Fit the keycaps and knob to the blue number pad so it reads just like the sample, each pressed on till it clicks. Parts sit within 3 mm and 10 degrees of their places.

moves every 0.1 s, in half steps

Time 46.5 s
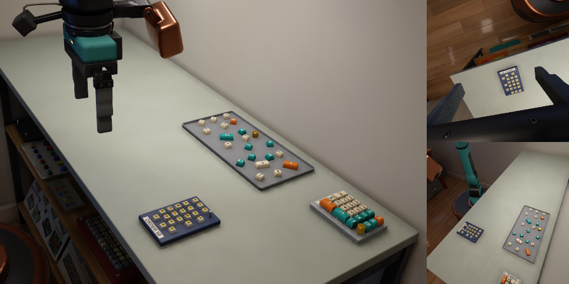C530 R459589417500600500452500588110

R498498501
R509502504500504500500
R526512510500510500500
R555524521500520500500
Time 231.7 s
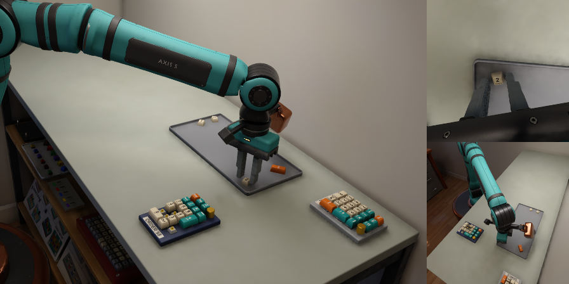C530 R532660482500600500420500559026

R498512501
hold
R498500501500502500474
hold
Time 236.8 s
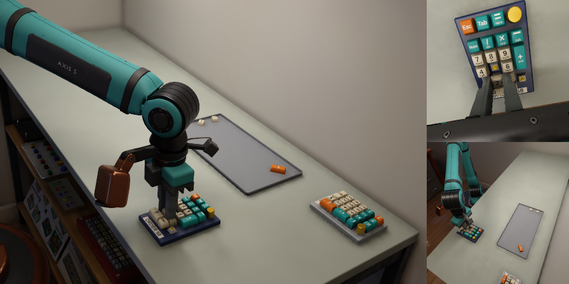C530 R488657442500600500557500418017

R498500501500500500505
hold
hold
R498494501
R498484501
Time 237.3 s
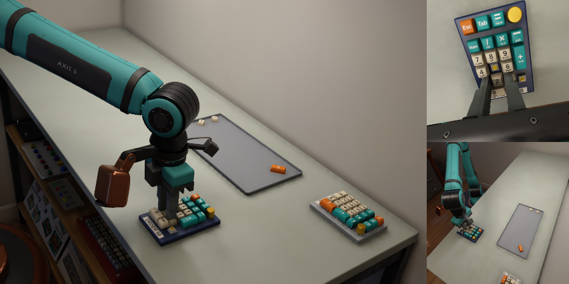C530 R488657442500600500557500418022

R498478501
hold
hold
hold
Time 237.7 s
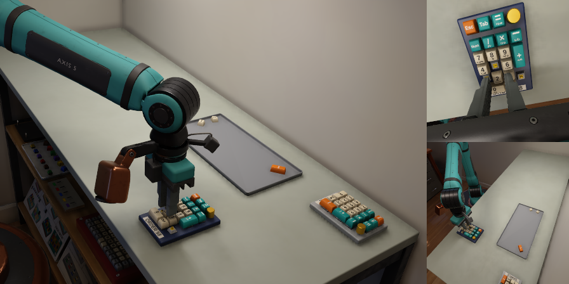C530 R488654442500600500557500418022

R498496501
R498496501500500500478
hold
hold
hold
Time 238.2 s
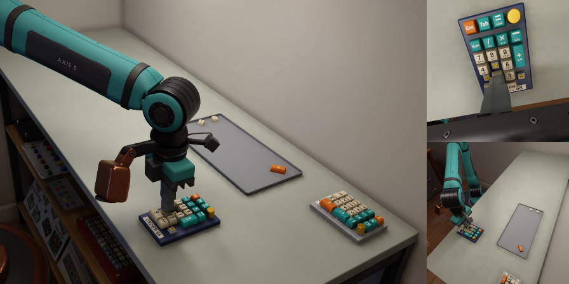C530 R488654443500600500557500418000

R498504501
R498516501
R498526501
R498532500
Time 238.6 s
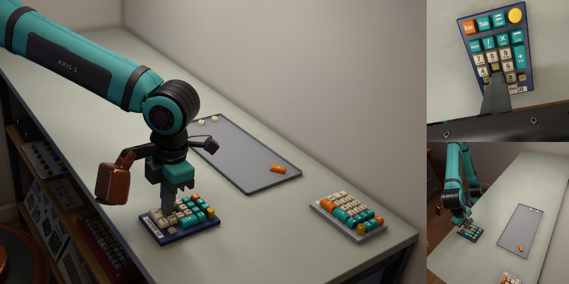C530 R488656443500600500557500418000

R498528500
hold
hold
hold
R498496501
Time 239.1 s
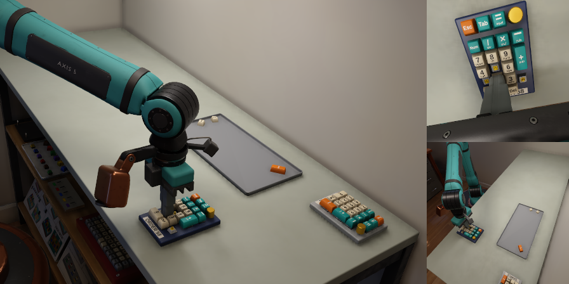C530 R488657443501600500557499418000

R499472504
R501458521500494500500
R506450545500486500500
R513456577500474500500
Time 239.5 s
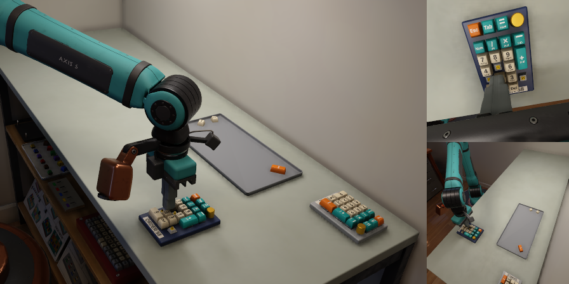C530 R489654444500600500558500418000

R521468605500464500526
R528478634500456500500
R532484653500450500500
R534490664500446498500
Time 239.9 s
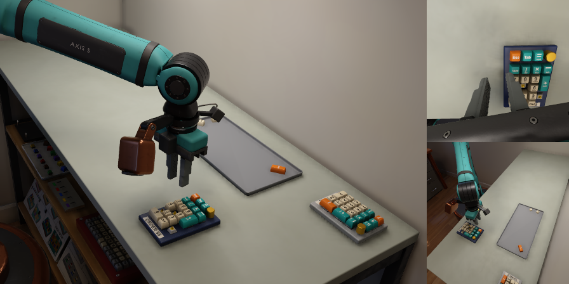C530 R493649463500600499575500433026

R535494668502442499500
R536496671502442499500
R536498673502442500500
R536498673502442500500
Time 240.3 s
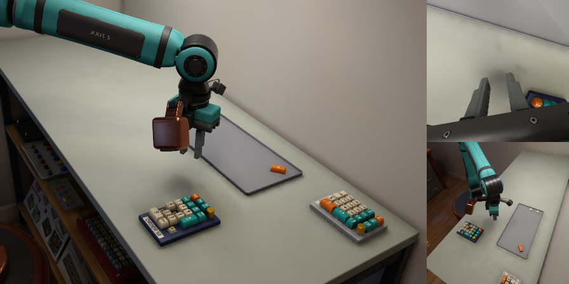C530 R499648490500600499591500459026

R536498673502442500500
R536496673502442499500
R536498673502442499500
R536500673502442499500
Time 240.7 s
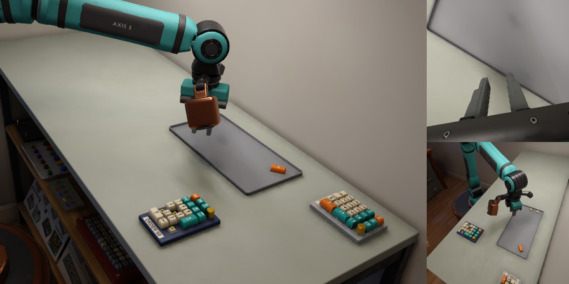C530 R505648516500600499599500490026

R536504671500444500500
R535508660500446500500
R531514647502452500500
R525520621502460499500
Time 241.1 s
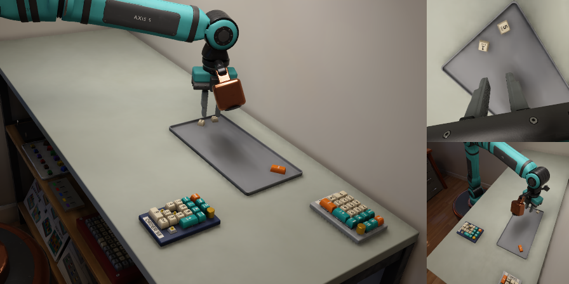C530 R510650542500600499598501520026

R520526597502468499500
R513534569502476499500
R509536547502484500500
R504528526
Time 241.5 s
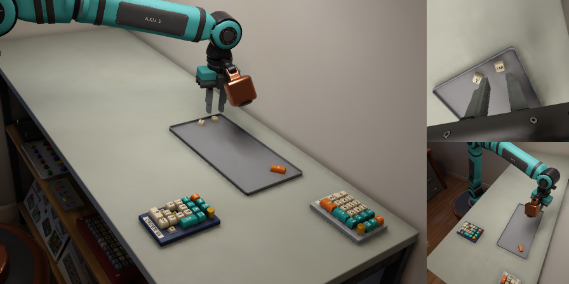C530 R513655555500600500594500535026

R501514513500496500500
hold
hold
hold
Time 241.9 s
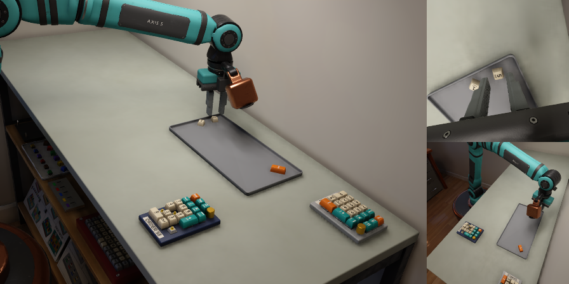C530 R513657557500600500593500536026

hold
hold
R498498500
hold
R498500500
hold
R498498500
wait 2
R498508500
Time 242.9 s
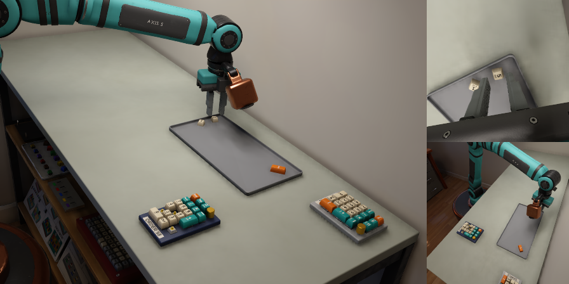C530 R513657557500600500593500536026

R498518501
R498526501
R498526501
R498520500
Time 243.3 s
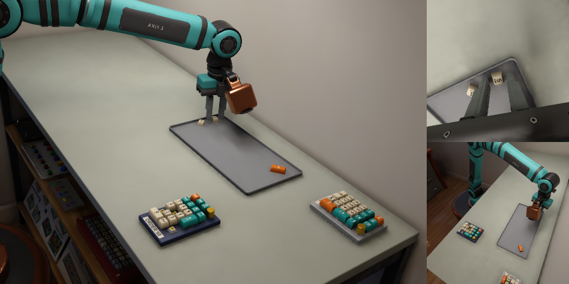C530 R513661557500600500593500536026

R498512500
hold
R498500500500502498474
hold
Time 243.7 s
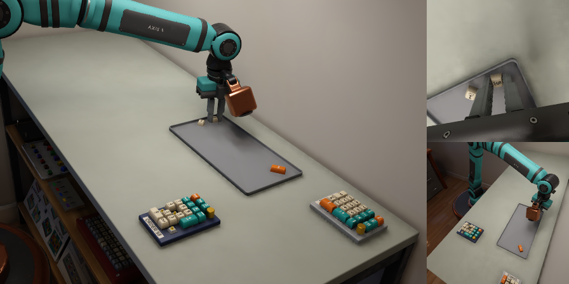C530 R513662557500600500593500536017

hold
R498498501500500500500
R498496501
R498482501
R499466498
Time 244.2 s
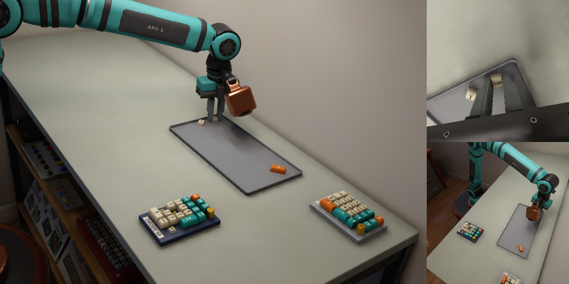C530 R513662557500600500593500536017

R494446480500498500500
R490436457
R483438424500496500500
R477446396500494500500
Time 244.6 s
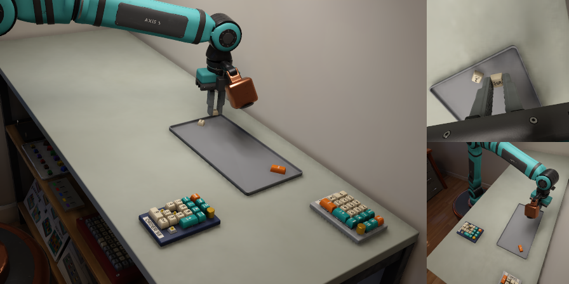C530 R512654552500600500593500537017

R473460368500492500500
R469472351500490500500
R468482338500490500500
R465490334498490500500
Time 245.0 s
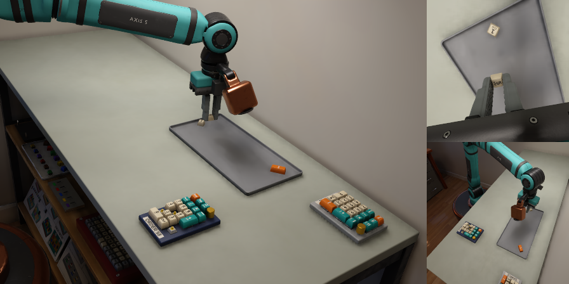C530 R508649530500600501591500541017

R465496332498490500500
R465498334498490500500
R465498332498490500500
R465498332498490500500
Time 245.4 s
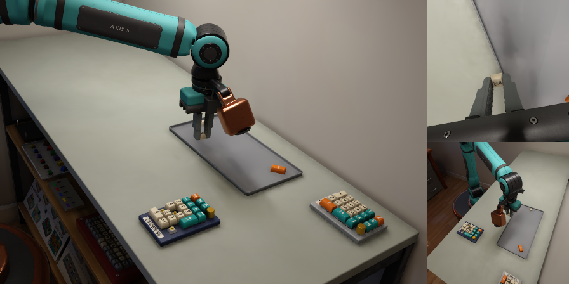C530 R504648504500600501589500546017

R465496332498490500500
R465498334498490500500
R465500334498490500500
R467500334498490500500
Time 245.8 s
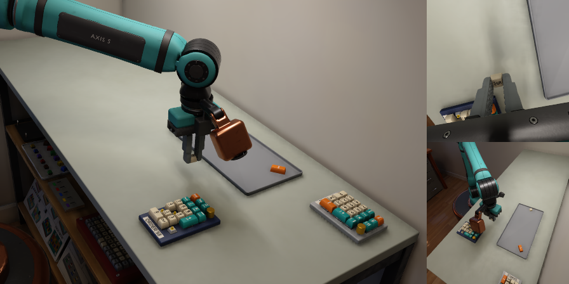C530 R499649478500600501586500551017

R467500342498490500500
R470502357498492500500
R474506381498494500500
R479510405498494500500
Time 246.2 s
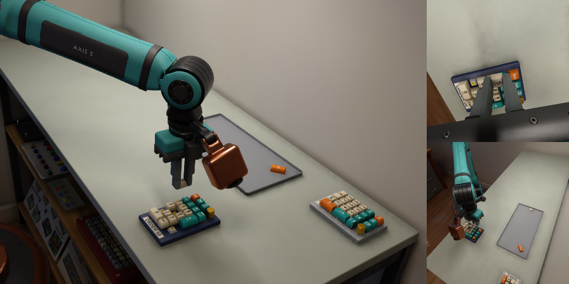C530 R494649454500600501584499555017

R485512433
R488514454
R492510473
hold
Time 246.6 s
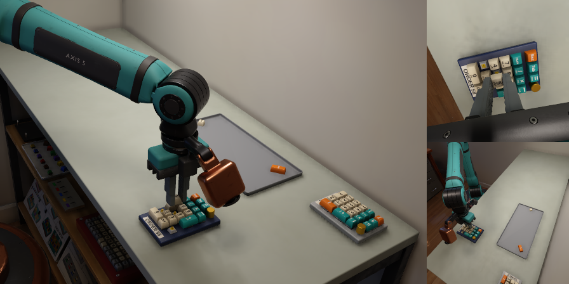C530 R492652445500600500583500556017

hold
hold
hold
R500508502
R500520500
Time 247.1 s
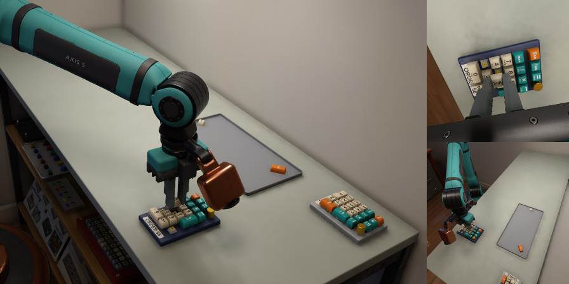C530 R492652444500600500583500556017

R500528500
R498528500
R498520501
R498512501
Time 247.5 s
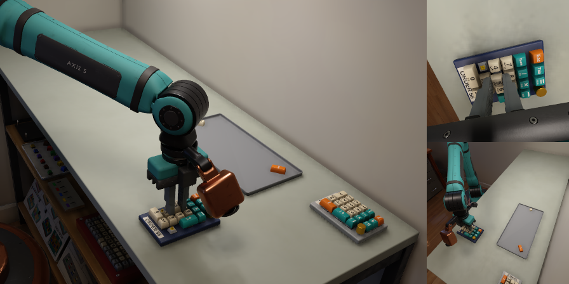C530 R493656444501600500583500556017

R498510501
hold
hold
hold
R498500500
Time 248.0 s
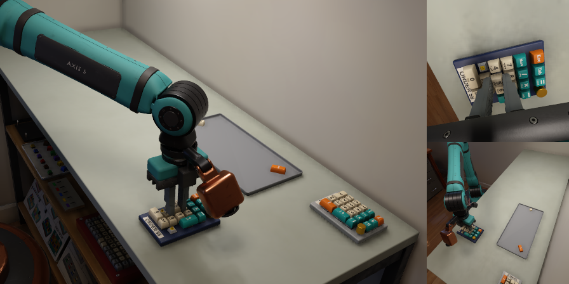C530 R493657444501600500583500556017

R498492500
hold
R496496501
R496504501
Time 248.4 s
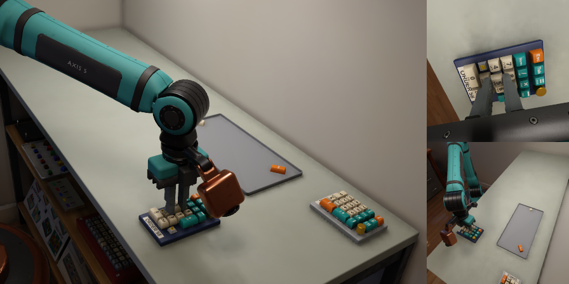C530 R493656444500600500583500556017

R495510503
R498512501
hold
R498508501
hold
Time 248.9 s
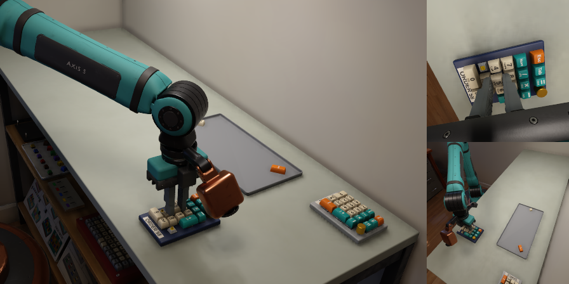C530 R493657444501600500583500556017

hold
R498498501
R498492500
R498492500
R498496501
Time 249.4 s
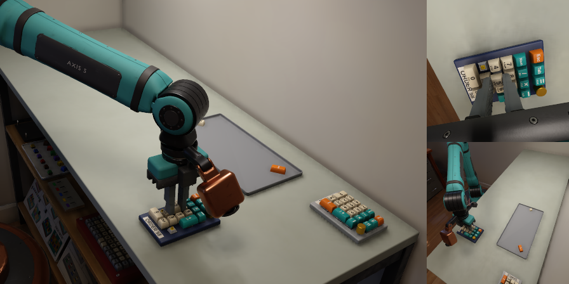C530 R493656444500600500583500556017

R498504501
R498510501
R498512501
hold
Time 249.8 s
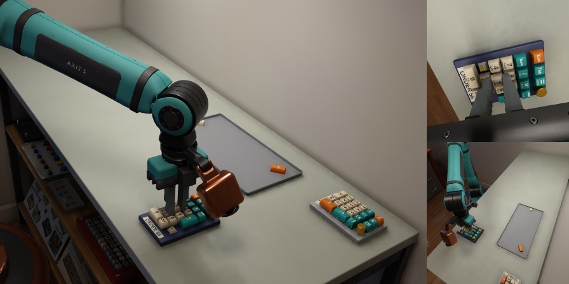C530 R493656444501600500583500556017

hold
hold
R498498501
R498492500
R498492501
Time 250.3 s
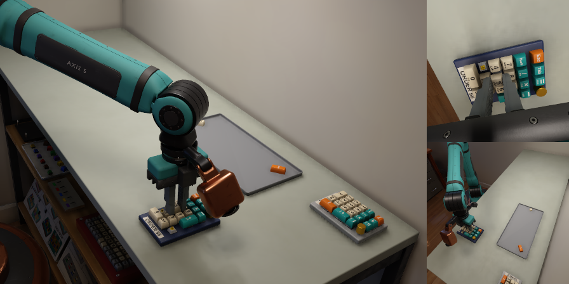C530 R493656444500600500583500556017

hold
R496504501
R496510501
R496512501
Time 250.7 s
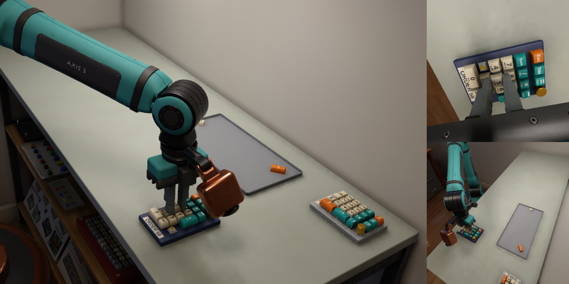C530 R493656444501600500583499556017

hold
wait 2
R498500501
R498492500
R498492501
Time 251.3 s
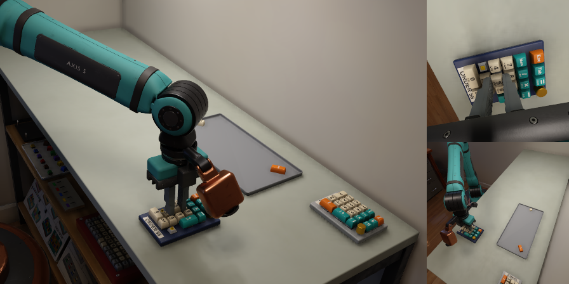C530 R493656444501600500583500556017

hold
R496504501
R496510501
R496512501
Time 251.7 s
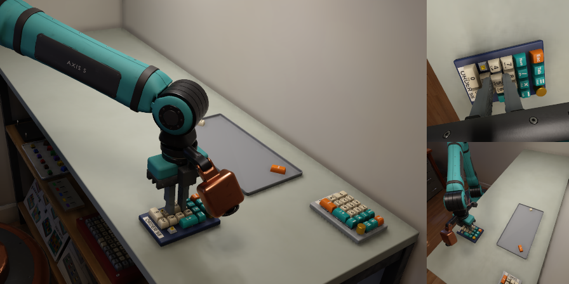C530 R493656444501600500583500556017

hold
hold
hold
R498506501500500502510
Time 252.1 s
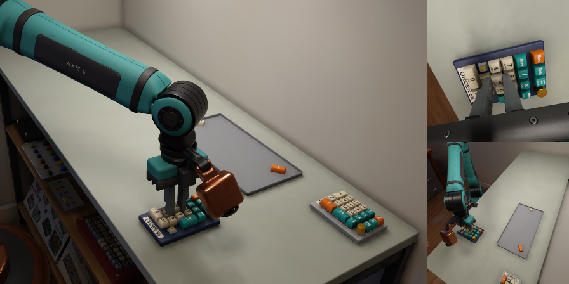C530 R493657444501600500583499556017

R498506501500500502505
hold
hold
R498498500
R498484500
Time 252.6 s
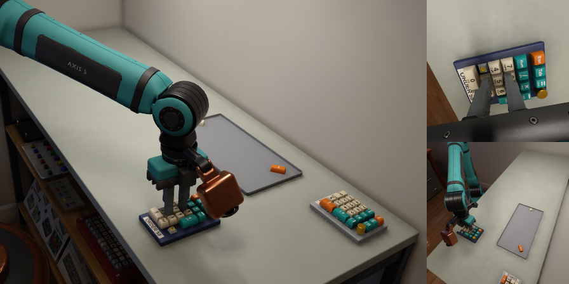C530 R492657445500600500583500556022

R498478501
R495480503
hold
hold
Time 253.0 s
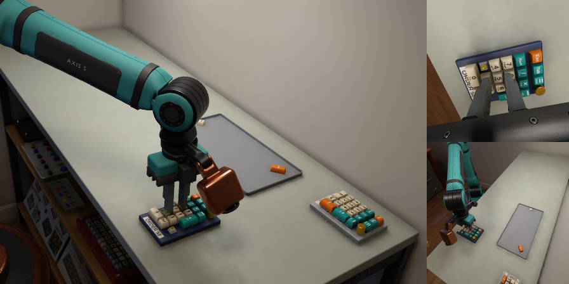C530 R492655445500600500583500556022

hold
R498496501500500500478
hold
hold
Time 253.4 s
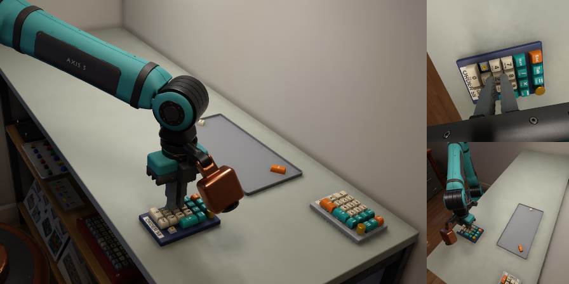C530 R492654445500600500583500556000

hold
R498504501
R498514501
R498526501
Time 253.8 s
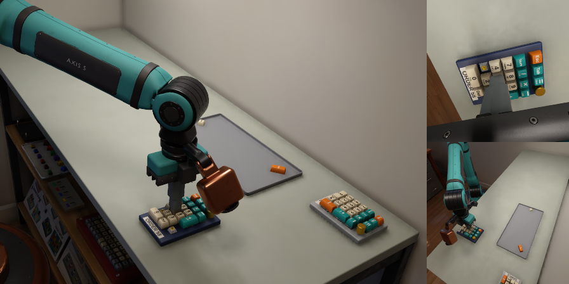C530 R492655445500600500583500556000

R498532501
R498530500
R498526500
hold
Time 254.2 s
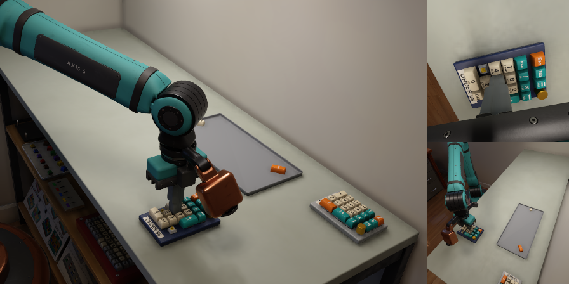C530 R492657445501600500583500556000

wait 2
R498498500
R497472503
R499458520500504500500
R502450546500510498500
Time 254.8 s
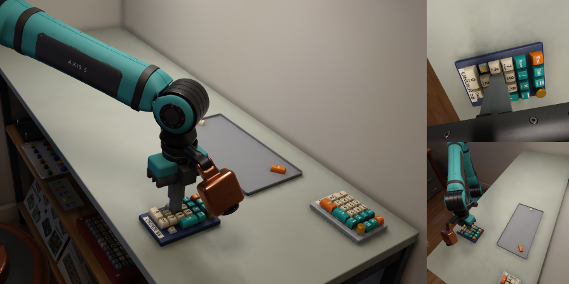C530 R492655445500600500583500556000

R506458581500520498500
R509468611500528500526
R513478639500534500500
R516484660500538500500
